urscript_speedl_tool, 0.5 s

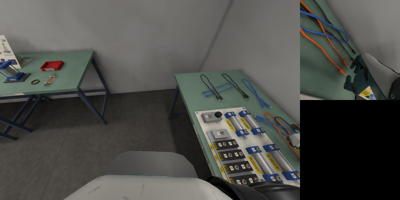R 814 611 62, 1 92 -40, 100 0 1, 12, tips 17 27 106, 17 66 107, 6 43 74, -10 40 66, -21 39 60. Base. Head 2 52. Camera 644, 0 79 61, 100 1 0

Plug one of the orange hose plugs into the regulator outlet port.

speedl(in_tool([0.037, -0.003, 0.040, 0.02, 0.02, 0.04]), a=5)
rq_move(223)
set_thumb([0.000, 0.000, 0.000])
set_index([0.000, 0.000, 0.000])
set_middle([0.000, 0.000, 0.000])
set_ring([0.000, 0.000, 0.000])
set_little([0.000, 0.000, 0.000])
set_base([0.000, 0.000, 0.000])
set_head([0.00, 0.00])
